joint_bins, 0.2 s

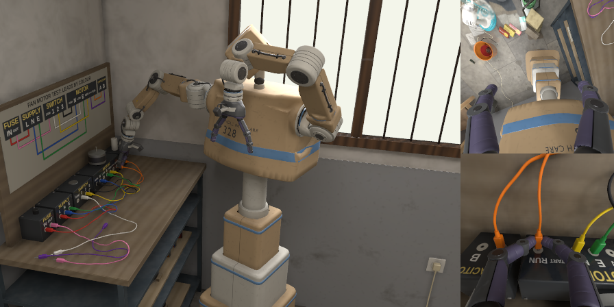R joints 79 108 -138 72 -21 8 40, 37 -769 50, 11 -25 -96, 91 42 0, 6, tips 0 -9 145, 0 13 146. L joints 141 5 -92 98 -84 51 -84, 275 70 452, 0 0 -100, 0 -100 0, 126, tips 0 75 146, 0 -74 147. Torso joints 633. Base. Camera 1382 856 981, -75 -54 -38, -59 81 3

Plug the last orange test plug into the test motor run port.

131 124 123 122 129 132 131 0 128 133 124 128 122 121 128 127 128 127 128 128 128 255 128 128 128 128 128 128 128 128 128 128
